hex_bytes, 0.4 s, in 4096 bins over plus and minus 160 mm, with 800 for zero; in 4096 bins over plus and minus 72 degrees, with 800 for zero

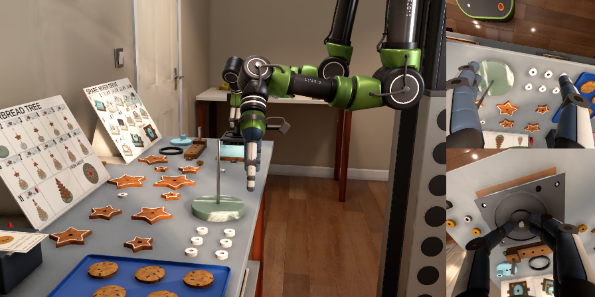R 61 348 1677, -1 100 -1, -33 -1 -94, 23, tips 0 -19 145, 12 22 147, -12 22 147. L 69 319 1004, 0 100 0, -8 0 -100, 126, tips 0 75 145, 12 -74 147, -12 -74 147. Base. Camera 1302, 0 25 97, 100 -1 0

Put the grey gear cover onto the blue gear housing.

7FE804884800800800EE4800800800800800800800800800800800800800800800000800800800800800800800800800800800800
